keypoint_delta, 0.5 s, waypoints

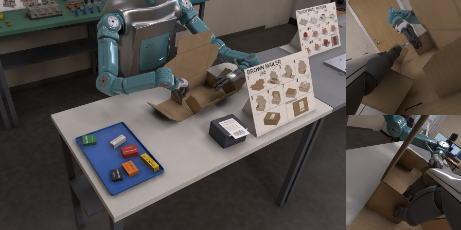R 81 856 1291, 3 97 23, 78 -17 60, 0, tips 15 39 124, 20 51 126, 4 52 125. L 300 880 1394, -45 88 -15, 54 41 73, 29, tips 55 -104 74, 27 -143 97, 5 -153 102. Base. Camera 905, 4 60 80, 100 -6 0

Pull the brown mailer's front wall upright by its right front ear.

R500504502498501498498502498t501516494i501493497m501489494 L475520528500501506496497499t501500500i500500500m500500500 B500500500
